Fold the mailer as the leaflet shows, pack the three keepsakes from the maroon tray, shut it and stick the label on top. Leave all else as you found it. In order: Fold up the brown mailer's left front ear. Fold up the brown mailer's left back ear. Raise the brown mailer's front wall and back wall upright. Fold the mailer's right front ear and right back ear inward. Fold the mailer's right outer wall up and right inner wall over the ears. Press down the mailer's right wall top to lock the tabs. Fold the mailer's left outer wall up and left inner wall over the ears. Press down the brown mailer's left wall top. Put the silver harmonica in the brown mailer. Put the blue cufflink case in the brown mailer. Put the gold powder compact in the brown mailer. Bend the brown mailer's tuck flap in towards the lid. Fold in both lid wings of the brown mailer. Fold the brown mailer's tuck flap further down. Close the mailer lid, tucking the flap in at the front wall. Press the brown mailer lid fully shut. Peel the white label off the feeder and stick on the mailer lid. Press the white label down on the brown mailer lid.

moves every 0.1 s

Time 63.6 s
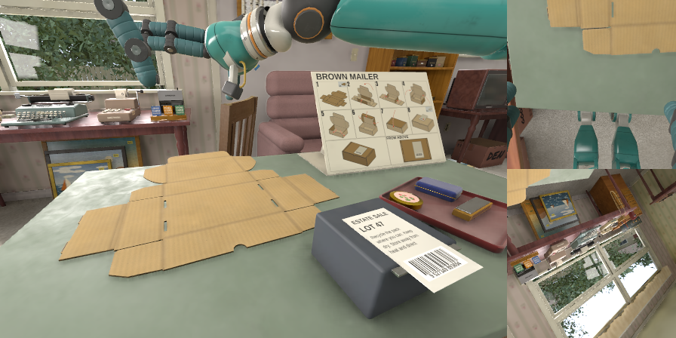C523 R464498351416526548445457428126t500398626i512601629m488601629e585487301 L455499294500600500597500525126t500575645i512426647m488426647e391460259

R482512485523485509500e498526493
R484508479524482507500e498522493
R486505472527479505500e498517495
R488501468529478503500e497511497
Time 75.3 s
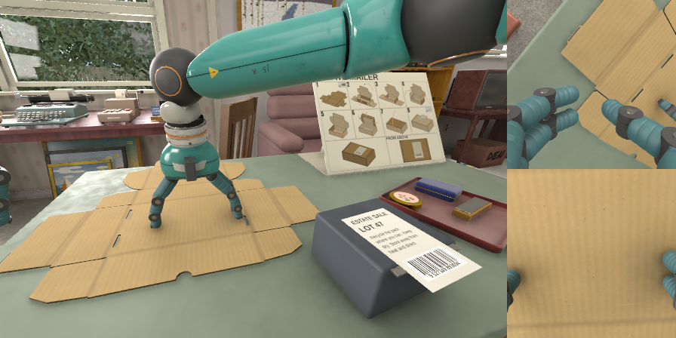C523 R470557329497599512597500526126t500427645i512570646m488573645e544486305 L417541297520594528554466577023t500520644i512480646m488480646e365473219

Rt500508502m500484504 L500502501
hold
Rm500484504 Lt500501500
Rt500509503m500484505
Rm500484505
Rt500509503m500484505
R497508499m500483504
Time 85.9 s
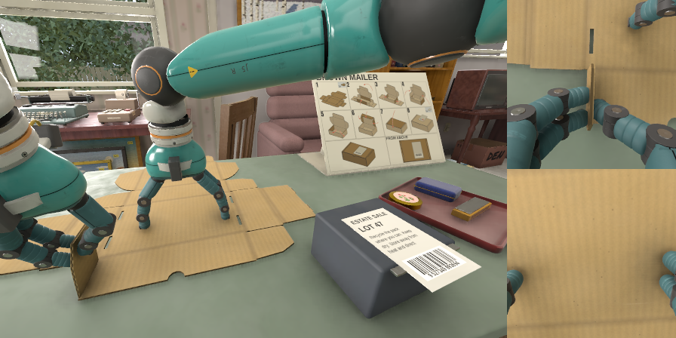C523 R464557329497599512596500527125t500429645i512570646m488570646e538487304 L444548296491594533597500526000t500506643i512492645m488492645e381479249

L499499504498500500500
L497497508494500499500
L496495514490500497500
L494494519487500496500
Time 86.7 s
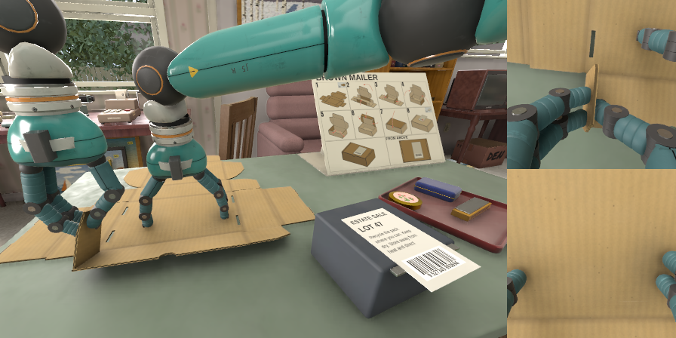C523 R465557330497599513597500526120t500431646i512570646m488567647e538486304 L441545307499600501597501525000t500506643i512493645m488491645e387476256

Rt500509503m500474504 L494506524486499496500
Rm500475504 L494510524486499496500
Rt500507502m500476504 L494516523485499496500
Rt500506502 L494520520485500496500
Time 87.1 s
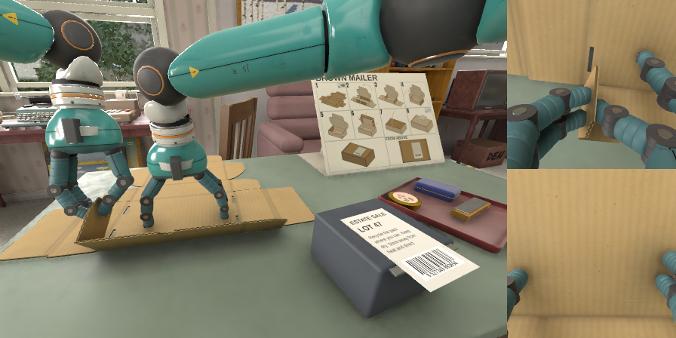C523 R465557330497599513596500526119t500433647i512570646m488567647e538487305 L439547317506597475597500525000t500506643i512493645m488490644e399479265

Rt500505501m500477504 L495522515487500496500
Rt500504501m500478504 L496523511489499497500
Rt500503501m500479504 L497520505493499498500t500488494i500510496m500512496
Rt500502501 L499514499498500500500t500500501i500500501m500501500
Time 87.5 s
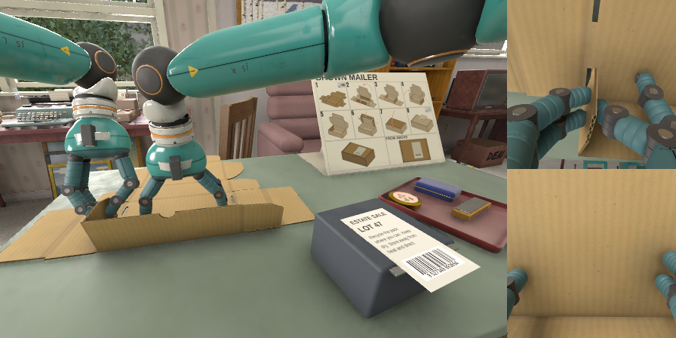C523 R464557329497599512596500527119t500432646i512570646m488567647e538486304 L437551321510592462597499525000t500506643i512493645m488490645e414483271

Rt500501501m500480504 L500508496502500501500t500502500i500498500m500499500
Rt500501501m500481504 L500504495504499502500t500502499i500497500m500498500
Rt500500501m500482504 L499498497506499502500t500499499i500500499m500501500
Rt500499500m500483504 L499495498508500502500t500500499i500499500m500499500
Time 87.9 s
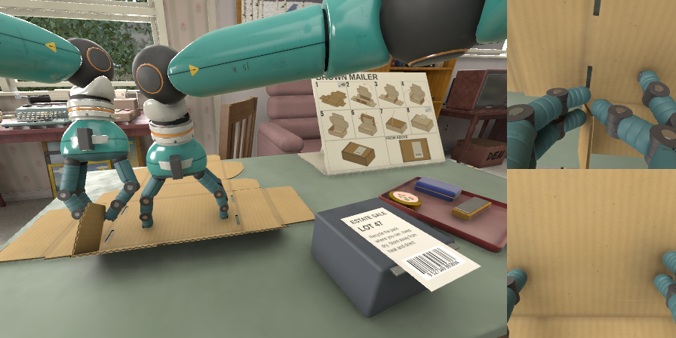C523 R465556329497599512596500527119t500432647i512570646m488566648e538486305 L438551319508594468597500526002t500509643i512491645m488488645e408482269

Rm500484504 L498493498509500502500t500507501i500493501m500494500
Rt500498499m500485504 L497491500510500502500t500509502i500491501m500493501
Rt500497499m500486503 L495488501511499503500t500509502i500492501
Rm500487503 L492484503512499503500t500506502
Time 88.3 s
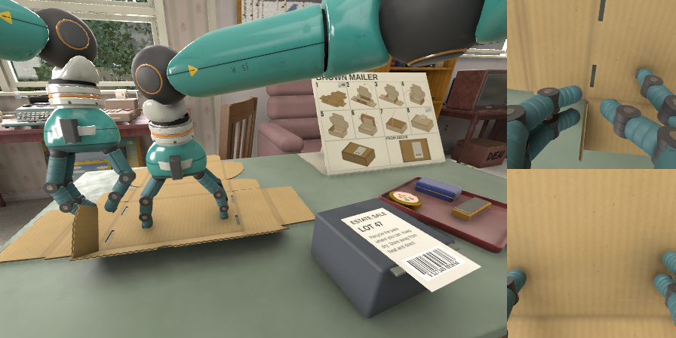C523 R465556329498599512596499527120t500431646i512570646m488566648e538486304 L436546318504599486596500526018t500517644i512483646m488482646e398478264

Rt500496499m500488503 L487482507512497501500t500503501i500498501
L482483510512492499500
Rt500497499m500489503 L476486513511486497500
Rm500490503 L472490517510480494500
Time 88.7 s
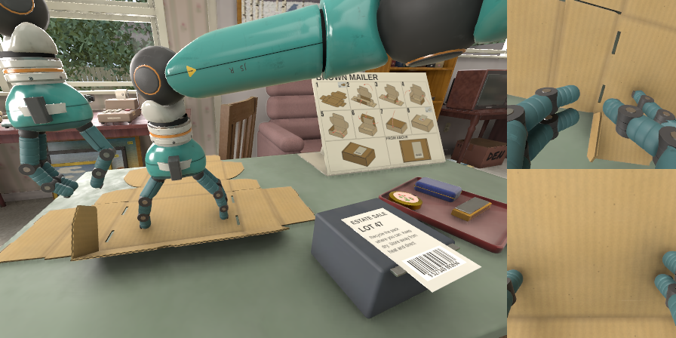C523 R465557329498599512596499527123t500428646i512570646m488567648e537486304 L428538324507600505591492541021t500519645i512481647m488482646e388473257

Rt500498499 L469495521509476491500
Rm500491502 L468501523509473488500
L470508525508474489500
Rm500492502 L473514526506478491500
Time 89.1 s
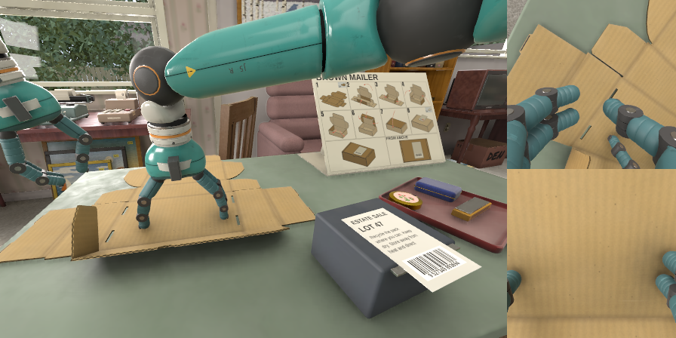C523 R464557329498599512596498527125t500427645i512570646m488567647e537486304 L415539334517596522566472570021t500519645i512482647m488482646e382476251

L478518527505484493500
Rt500500501m500492502 L483521526503490496500
Rm500493502 L487521524502495498500
L491520521
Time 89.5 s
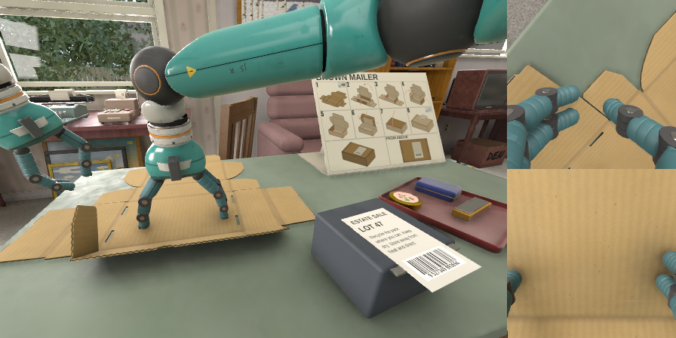C523 R464557329498599512596499527125t500427646i512570646m488567647e537486304 L408547345520594528554465577021t500519645i512482647m488482646e387482254

Rt500501500m500494502 L494519515
L497517508
Rm500495502 L499513503
L500507501
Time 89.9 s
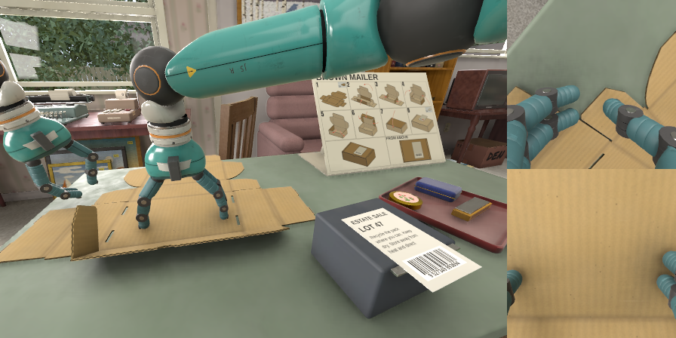C523 R464557329497599512596499527124t500428645i512570646m488568647e537486304 L407553348520594528554465577021t500519645i512482647m488482646e392485258

Rm500495502
Rm500495502
Rm500496502
L500506501
L500512501
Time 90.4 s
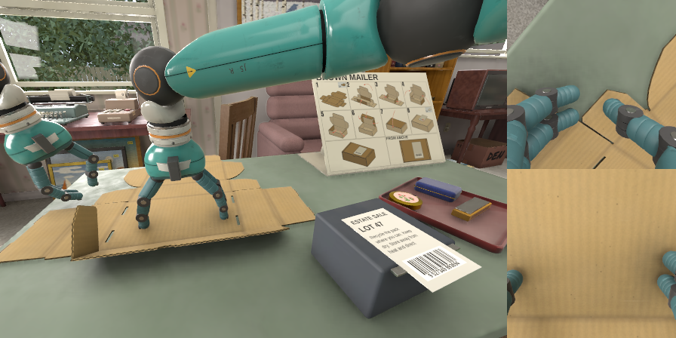C523 R464557329497599512596499527124t500428645i512570646m488569647e537486304 L407554348520594529554465577021t500519645i512482647m488482646e392486258

Rm500496502 L501515501
Rm500497502 L501512502
L501507502
L500504501
Rm500497501 L500504501m500500501
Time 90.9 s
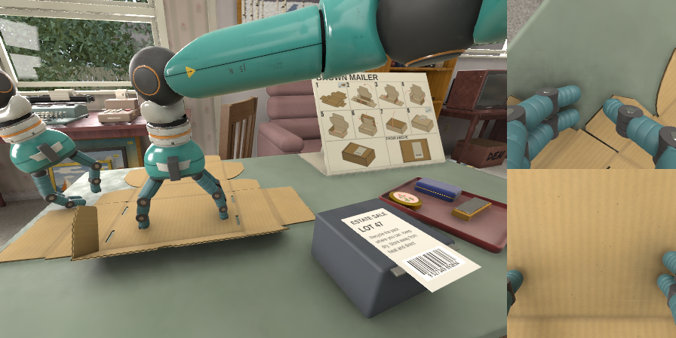C523 R464557329497599512596499527124t500429646i512570646m488569648e537486304 L407558348520594529554465577020t500519645i512483646m488482646e394488259

hold
Rm500498500
L500502502i500498501
L500499504m500498501
L500497507500501500500
Rm500499501 L500497509500503500500
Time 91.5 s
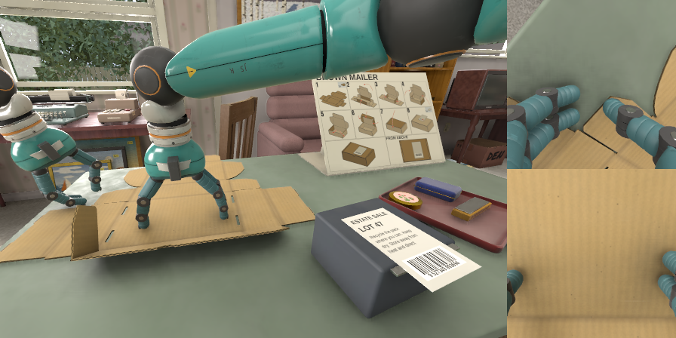C523 R464557329497599512596500527124t500429645i512570646m488569647e538486304 L407557349520594528554466576020t500519645i512482647m488482647e395488260

L500498510500503500500
L499501511500503500500
L500503510i500501500
L501506507499502500500
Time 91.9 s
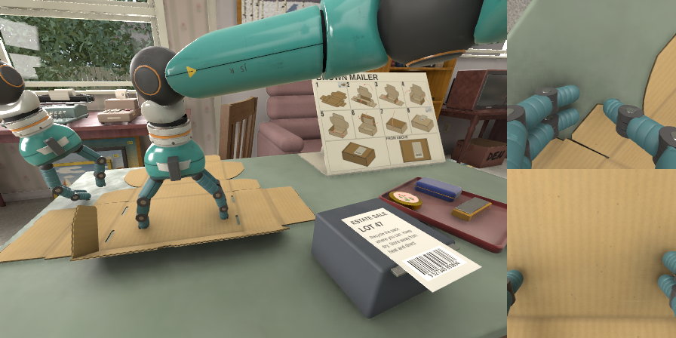C523 R464557329497599512596500527124t500429646i512570646m488569647e537486304 L407557354521594528558465574021t500519645i512481647m488482647e403488265

Rm500499501 L505506506
L511503505
Rm500500501 L513503504i500499500
L512503503
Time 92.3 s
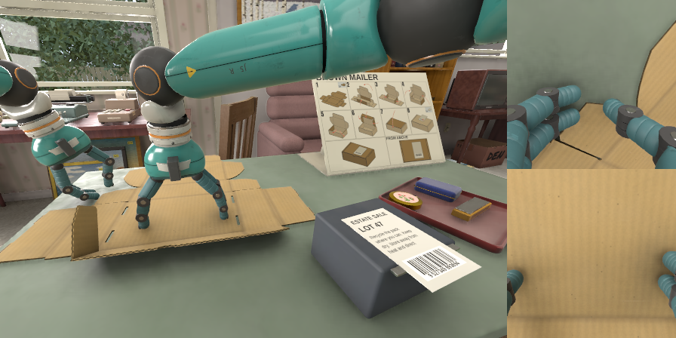C523 R464557329497599512596499527124t500429646i512570646m488569647e537486304 L410557355521594527559466573020t500519645i512483647m488482647e408488268

L510501503502500498500
L508498501505500495500m500501500
L504494500508500493500
Rm500497501 L502491499511500491500m500505499
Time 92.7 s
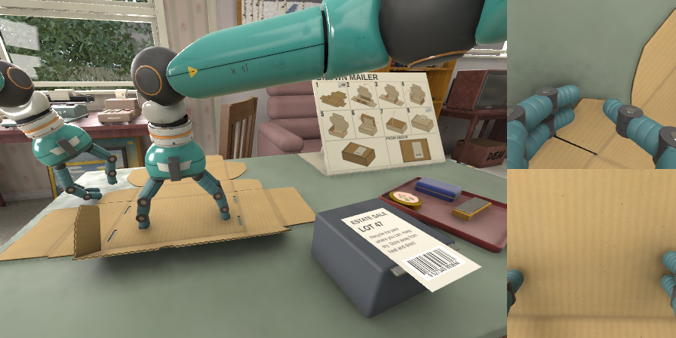C523 R464557329497599512596500526125t500429646i512570646m488572646e538487304 L412556356526591533557458571023t500519645i512482647m488477648e400489263

L502488499512500490500m500507498
Rm500496501 L504487500511500490500m500509498
L507485501510500491500m500510498
Rm500495501 L510483502509500492500m500510497
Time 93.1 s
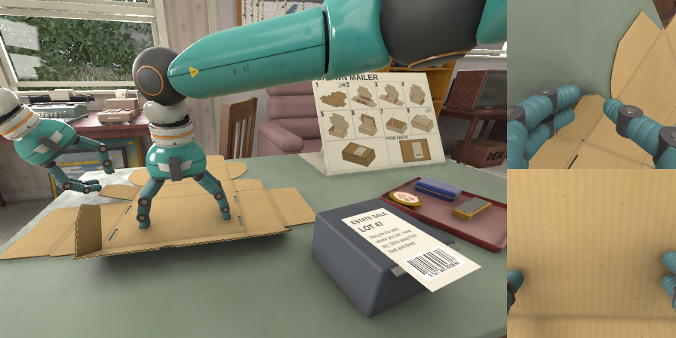C523 R464557329496599512597500526125t500429646i512570646m488573646e538487304 L413549355536580547551441562022t500519645i512482647m488478648e390491254

Rt500499500m500494502 L513483502507500493500m500510497
L514486503506500494500m500508498
Rm500493503 L504494502502500498500m500502500
Rm500492503 L489502500495500504500m500496501
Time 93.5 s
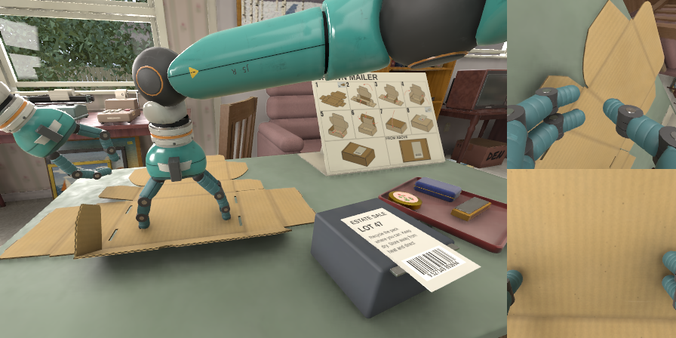C523 R464557329497599512597500526126t500428645i512570646m488572645e538487304 L417543356542574553546433557018t500519645i512482647m488487645e386491251

L481511500488500509500
Rm500492503 L481521500483500512500m500496501
Rm500491503 L486525501483500513500
L493524503485500512500
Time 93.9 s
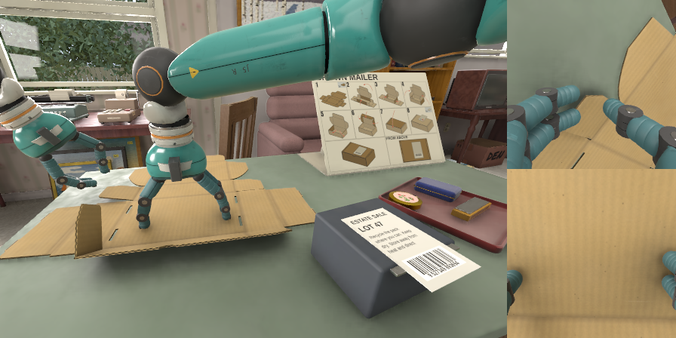C523 R464557329497599512597500526126t500428645i512570646m488572646e538487304 L410549355531587538554451568020t500519645i512482647m488483646e396487261

Rt500501500 L498518502490500509500
Rm500490503 L500508501495499504500
Rm500490504
Rm500489504 L499502501500500500500
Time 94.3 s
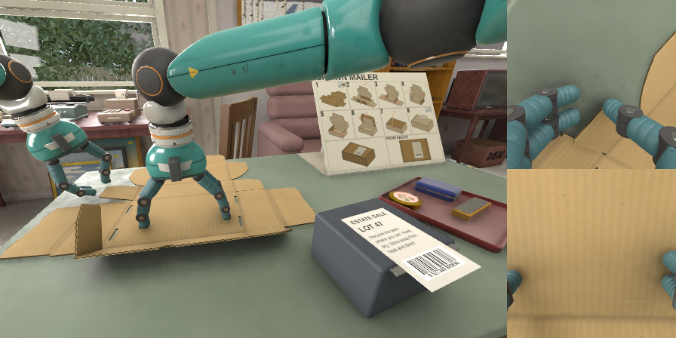C523 R464557329497599512597500526126t500428645i512570646m488572646e538487304 L409555355521594527558466574020t500519645i512482647m488482646e405486267

hold
Rm500488504
Rt500502501
Rm500487504 L501501502
L508498504500501500500
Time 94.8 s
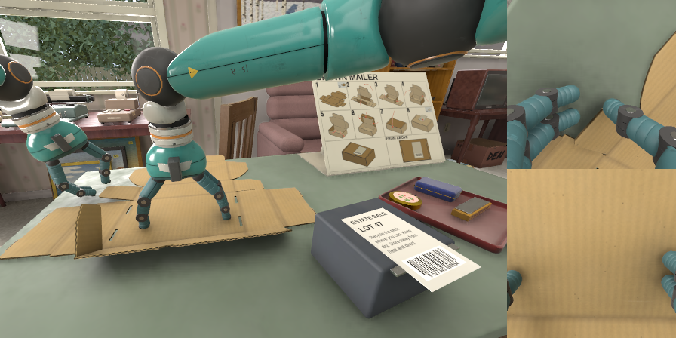C523 R464557329497599512597500526126t500428645i512570646m488572646e538487304 L409555355521594527558466573020t500519645i512482647m488482646e405487267

Rt500502502 L517494507
Rt500503502m500486504 L522491508500501500500
L525490509500502500500
Rm500486504 L532490509
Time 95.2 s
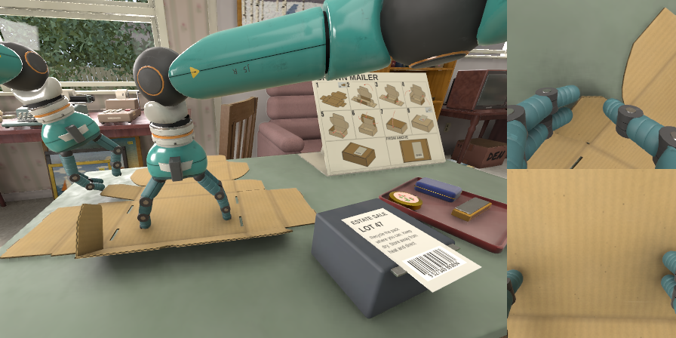C523 R465557329497599512597500525125t500429646i512570646m488572646e539487305 L416551358521594527561466572024t500519645i512482647m488474648e408484269

Rm500486504 L534490508m500509498
Rm500485504 L535492507m500512498
L528494506m500505499
Rm500485504 L526498506m500501500
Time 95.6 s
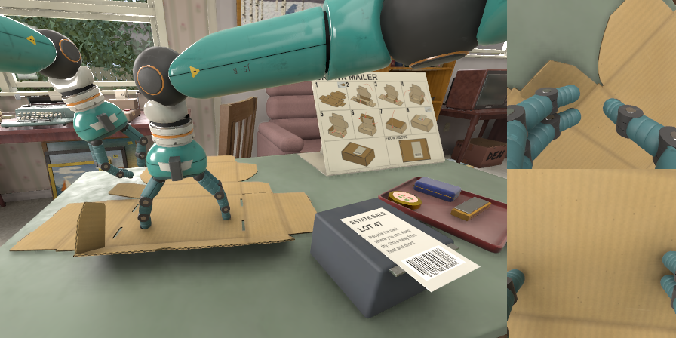C523 R465557329496599512597500526124t500430646i512570646m488571646e538487304 L430546360522594527561466572020t500519645i512482647m488484646e412482271

Rt500501500m500485504 L526505506m500498500
L526512506
Rm500484504 L523515506
Rt500501500 L516517505
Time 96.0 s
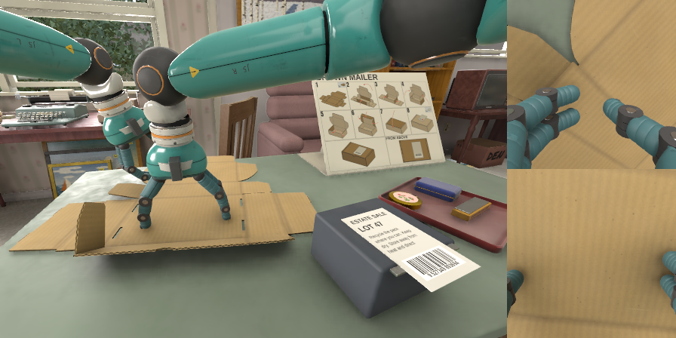C523 R465557329497599512597500526125t500429646i512570646m488571646e538487304 L442550362522594526561466572020t500519645i512482647m488482646e421484273

Rt500501500 L511517503
Rt500501500 L507516502
L503511502t500504500i500497500m500496500
L498501502500501500500
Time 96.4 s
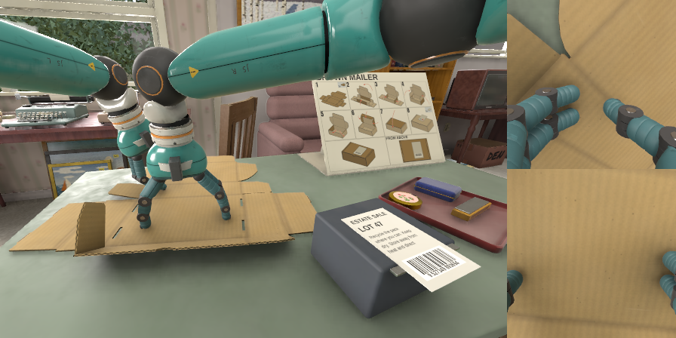C523 R465557329497599512597500526125t500429645i512570646m488571646e538487304 L445556363522594527561466572022t500520645i512481647m488481646e427486274

Rm500484504 L495492501500502501500t500504500i500496500m500496500
L492487501500505502500t500503500i500497500m500497500
Rt500502501 L491487500500509504500
L490487500500514506500
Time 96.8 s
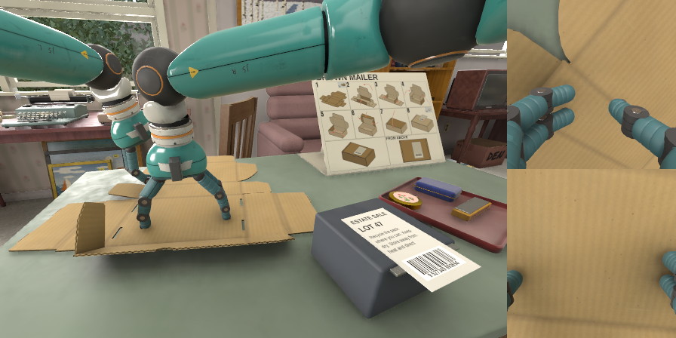C523 R465557329497599512597500526125t500428645i512570646m488571646e538487304 L443551363521594525567467566031t500524645i512477647m488477646e425484275

L490489499500517509500t500499500i500501500
Rm500483504 L490493497500520511500t500496499i500504499m500503499
Rt500502502m500483505 L489497495500521513500t500497500i500503500m500503500
L488501493500520514500t500496499i500504499m500503500
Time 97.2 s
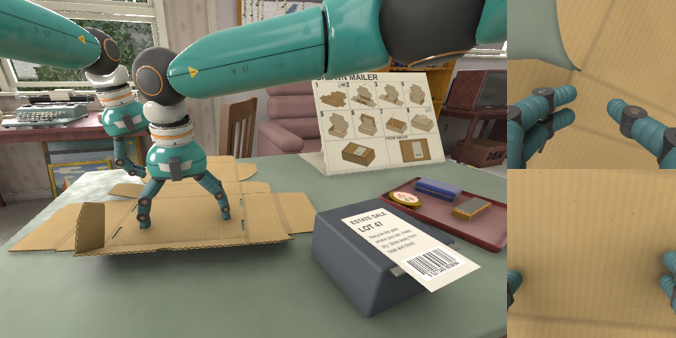C523 R465557329497599512597500526125t500428645i512570646m488570646e538487304 L438547361512597521588480543026t500522645i512479646m488478646e424480275

L489502493500518513500t500489496i500509497m500508498
L490503494500515511500t500499500i500501500m500501500
L492503495500512509500t500494499i500505499m500505499
L494503497500507506500t500502503i500499502m500500502
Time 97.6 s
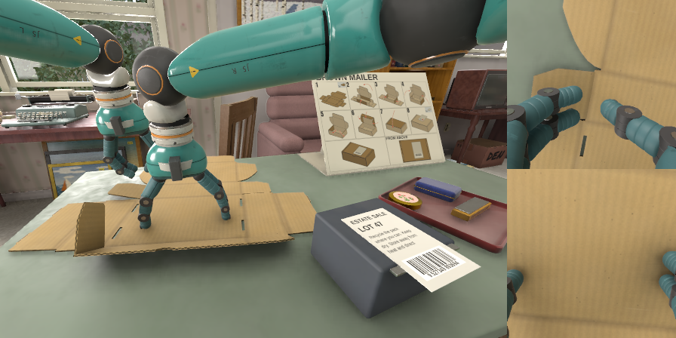C523 R465557329497599512597500526125t500429646i512570646m488570647e538487304 L434547358499598521598496521016t500517644i512484645m488482645e418479274

Rt500502500 L496503499500504504500t500497500i500503500m500503500
L497503500t500488496i500510497m500510497
Rm500483504 Lt500499501i500502501m500503501
L498502501t500499500i500501500m500501500
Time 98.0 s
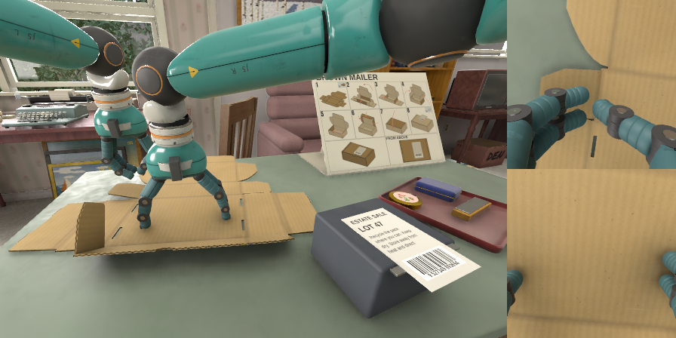C523 R465557329497599512597500526125t500429645i512570646m488570647e538487304 L432548357496598521598500517003t500509643i512490645m488489645e417479273

Lt500503503i500498502m500499502
Rt500503501 Lt500498500i500502500m500502500
Lt500492497i500507498m500507498
Lt500498500i500502500m500502500
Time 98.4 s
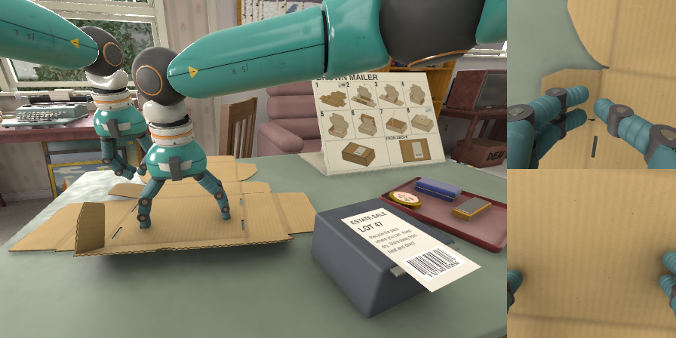C523 R465557329497599512597500526125t500428645i512570646m488570647e538487304 L432548357496598521598500518002t500509644i512491646m488490646e417479273

Lt500500502i500502501m500502501
Lt500500502i500502501m500502501
Lt500497501i500504501m500504501
Lt500499500i500501500m500501500
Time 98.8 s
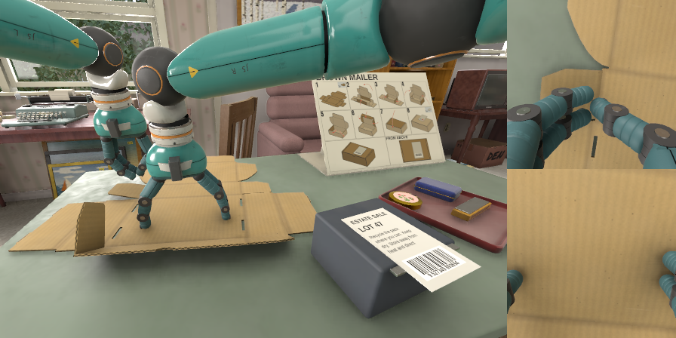C523 R465557329497599512597500526125t500428645i512570646m488570647e538487304 L432548357496598521598500518000t500507645i512494647m488493647e417479273

Lt500493497i500505498m500505498
Lt500484492i500513494m500513494
Lt500475484i500520489m500520489
Rt500504501 Lt500482489i500515492m500515492
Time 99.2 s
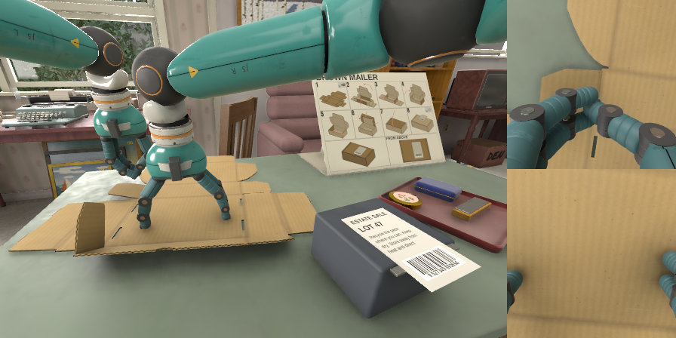C523 R465557329497599512597500526125t500428645i512570646m488570647e538487304 L432548357496598521598500518000t500501643i512498645m488498645e417479273

L499501501t500489494i500509496m500509496
Rm500482503 L500499496504500501500t500496498i500504498m500503499
L500496490508500502500t500503501i500499501m500498501
Rt500504502 L500496484511500502500i500499501
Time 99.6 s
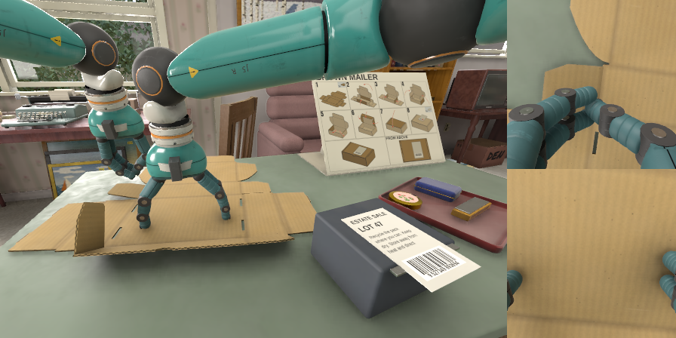C523 R465557329497599512597500526125t500428645i512570646m488570646e538487304 L432546354494596529598501518000t500504644i512496646m488496646e409478270

Rm500482504 L503497481514500502500i500499500
L505500478514501502500
Rm500482505 L506504478514501502500
L506509480514500502500
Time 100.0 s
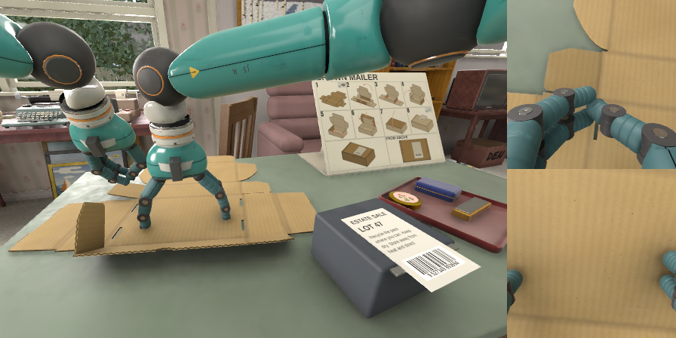C523 R465557329497599512597500526125t500428645i512570646m488570646e538487304 L434546344491586550598501517000t500504644i512496646m488496646e394476261

Rt500505502 L506513482513500502500
L505516485513500502500
L505518487512500502500
Rm500481505 L504518490511500502500e496517493
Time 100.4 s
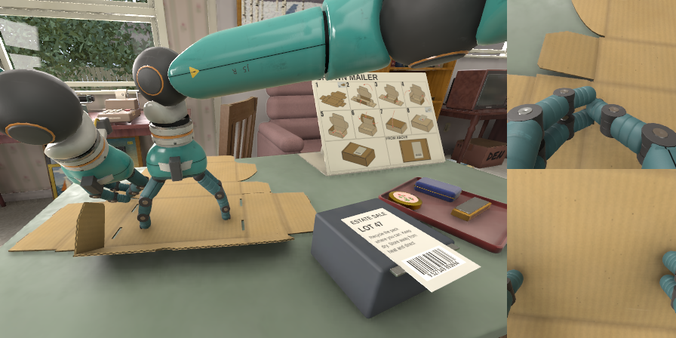C523 R465557329497599512597500526125t500429646i512570646m488571646e538487304 L436552338488576564598500518000t500504644i512496646m488496646e389483256

L503516493510500501500i500501500
L502514495508500501500
L501509498505500501500
Rm500481505 L499502502500500500500
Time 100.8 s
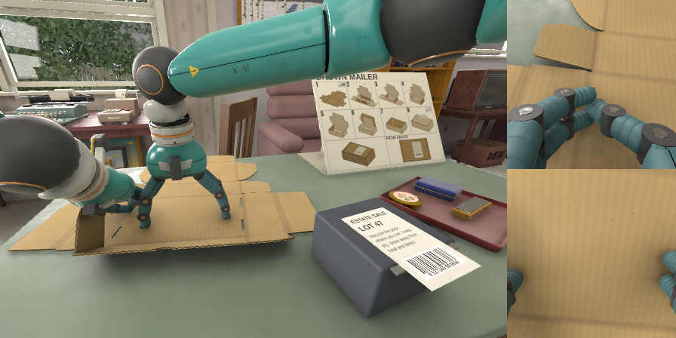C523 R465557329497599512597500526125t500429646i512570646m488570646e538487305 L437556336487568572598500518000t500504644i512496646m488496646e388489254

L498495505494500499500
L496488509491500499500
Rt500504501 L496485511490500498500
L495485512489500498500t500501500i500499500m500499500
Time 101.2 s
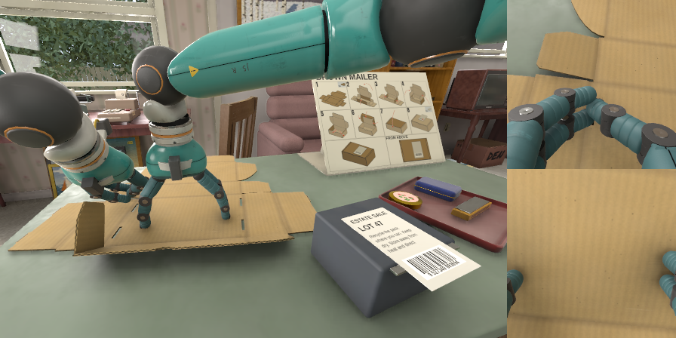C523 R465557329497599512597500526125t500429646i512570646m488570646e538486305 L436551339489577563598500518000t500504644i512496646m488496646e389482256

L495486513489500498500t500505501i500495500m500496500
Rm500480505 L496488512490500498500t500509502i500492501m500493501
L497492510492500499500t500507502i500494501
L497495508494500499500t500507501i500493501m500493501
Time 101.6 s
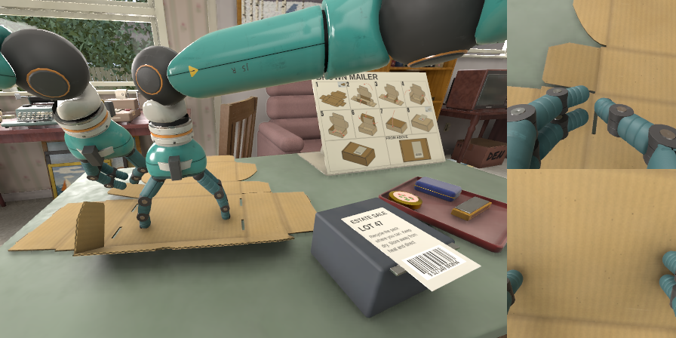C523 R465557329497599512597500526125t500429645i512570646m488570647e538486305 L435546343491585552598500517006t500512646i512489647m488489647e391476260

L498497507496500499500t500504500i500496500m500496500
L498499505497500499500t500506500i500494500m500494500
L498499505t500503500i500497500m500497500
L498499504498500500500t500503500i500496500m500496500
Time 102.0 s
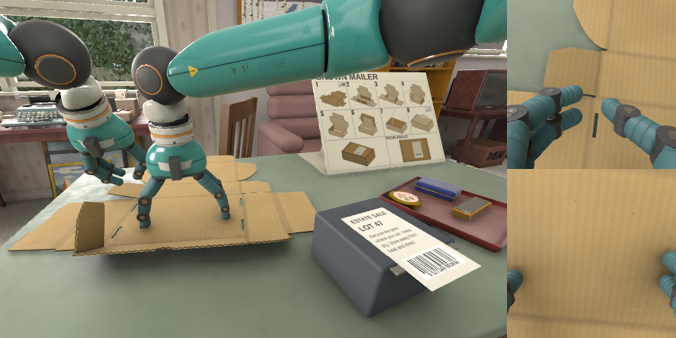C523 R465557329497599512597500526125t500428645i512570646m488570647e538486305 L434545345491587549598500517017t500518646i512484647m488484647e393475261

L499500504498500500500
L499501504498500499500
L498499503t500504500i500497500m500496500
Rt500505502 L497490501498499499500i500497500
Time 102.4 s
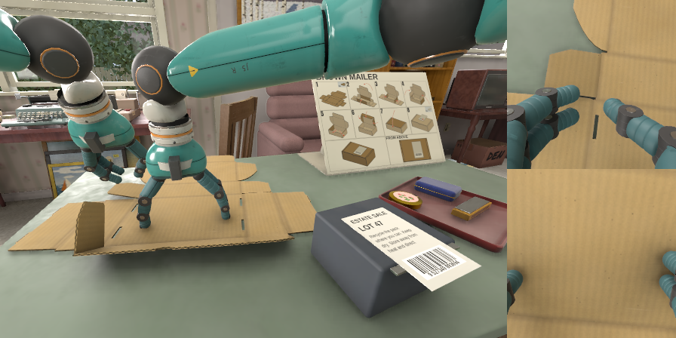C523 R465557329497599512597500526125t500429645i512570646m488570647e538486305 L434544345492588546598500518023t500520646i512481647m488481647e394474262

L496481498497498497500i500497500m500497500
L491478494496495492500t500503500i500497500m500497500
L485480491494491488500t500503500i500496500m500497500
Rm500480505 L479484487490487483500t500503500m500497500e483490485
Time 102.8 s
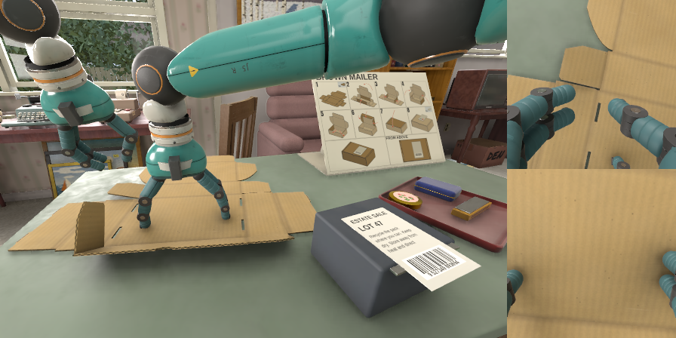C523 R465557329497599512597500526125t500429646i512570646m488570647e538486305 L429535342500592539595488528030t500524646i512477647m488477647e389470258

L476488483488484479500t500503500i500497500m500497500
L475493481487481477500t500503500i500497500m500497500
L477500481486480478500
Rm500479505 L485501489491487486500m500498500
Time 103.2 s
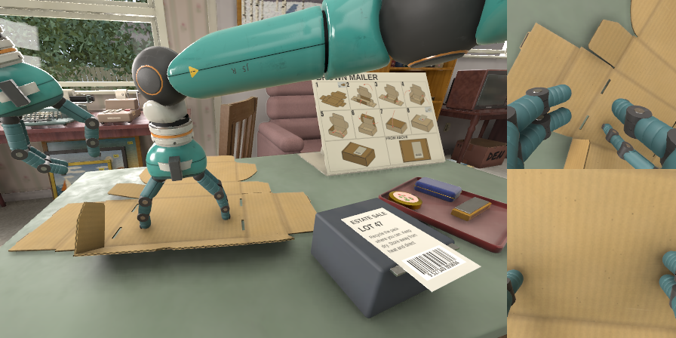C523 R465557329497599512597500526125t500429646i512570646m488570647e538487305 L421532334520595525578469554036t500527646i512474647m488474647e381469250

hold
hold
hold
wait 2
L499502501
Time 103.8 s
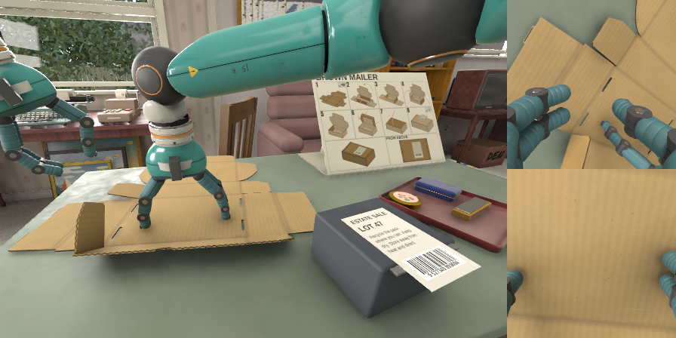C523 R465557329497599512597500526125t500429646i512570646m488570647e538487304 L419532333523594524575467558037t500527646i512474647m488473647e380470249

Rm500479504 L499503501
hold
Rt500505501
hold
L498501500498498498500t500502500i500498500m500498500
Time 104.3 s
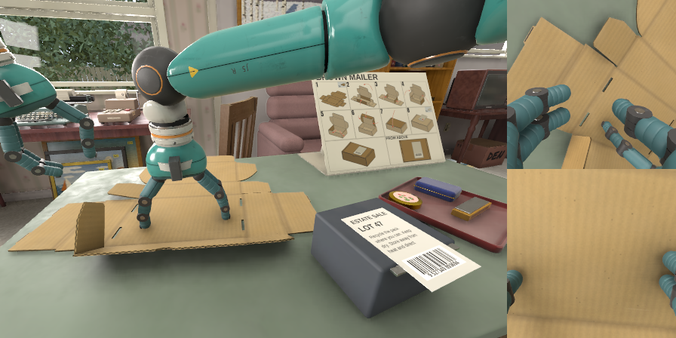C523 R465557329497599512597500526125t500428645i512570646m488570646e538487304 L419532333523594524575467558037t500527646i512474647m488473647e380470249

L491502493493489490500
L484504485487480482500t500503500i500497500m500497500
L483506482485476479500t500503500i500497500
Rt500506502 L488507483484474479500t500503500i500497500m500497500
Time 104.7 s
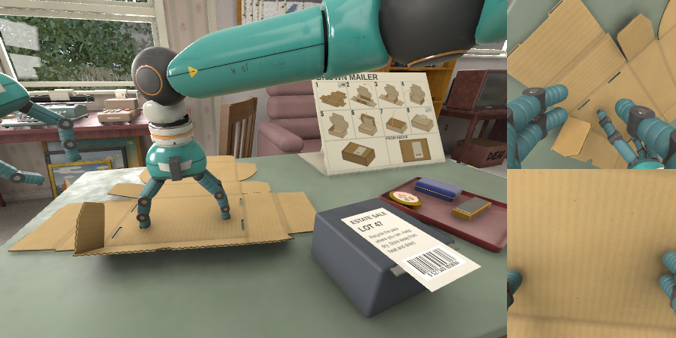C523 R465557329497599512597499526125t500428645i512570646m488570646e538487304 L414533327539590517549464579043t500530646i512471647m488470647e377472244

Rm500479505 L494507484482474480500t500503500i500497500m500497500
L498508485482475482500t500503500i500497500
Rt500506503 L503508487482476484500
L506508489483479486500m500499500
